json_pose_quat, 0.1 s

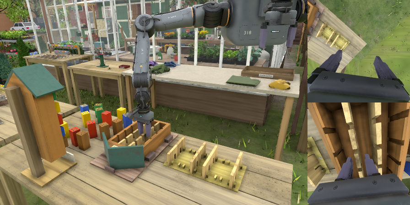R 245 -602 88, 0 -1 -100, -50 -86 1, 36. L 318 -40 527, 0 0 -100, 0 100 0, 94. Base. Camera 1220 -489 657, -92 -5 -38, -4 100 -5
{"right": {"position": [0.245, -0.602, 0.088], "rotation": [0.005, 0.966, -0.260, 0.003], "gripper": 0.036}, "left": {"position": [0.318, -0.040, 0.527], "rotation": [0.000, 0.000, -1.000, 0.000], "gripper": 0.094}, "base": [0.000, 0.000, 0.000]}

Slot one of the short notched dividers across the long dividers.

{"right": {"position": [0.246, -0.602, 0.098]}}
